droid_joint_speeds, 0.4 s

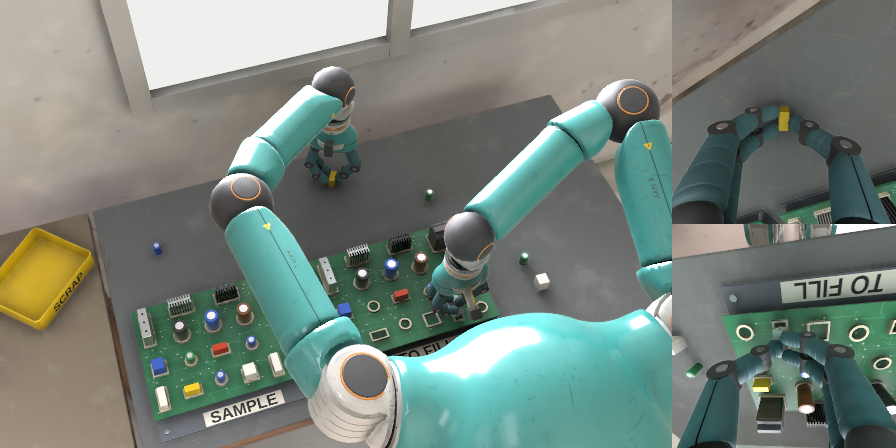R joints 135 36 -88 129 98 -77 26, 302 8 50, 8 -6 -100, -7 100 -6, 0, tips 0 -10 143, 12 4 143, -12 5 143. L joints 118 50 -87 69 -80 83 -70, 629 151 27, 0 0 -100, -41 -91 0, 9, tips 0 13 146, 12 -13 147, -12 -13 147. Torso joints 361. Base. Camera -328 350 1289, 55 -12 -83, -20 -98 1

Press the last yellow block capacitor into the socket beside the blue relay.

[0.09, 0.03, 0.10, 0.02, 0.10, -0.06, 0.01, 1.00, 0.000, 0.000, 0.000, 0.000, 0.000, 0.000, 0.000, 0.000, 0.000, 0.01, 0.01, 0.00, 0.03, 0.00, 0.00, 0.02, 1.00, 0.000, -0.002, -0.003, 0.000, 0.000, -0.001, 0.000, 0.002, -0.003, 0.000, 0.000, 0.000, 0.000]
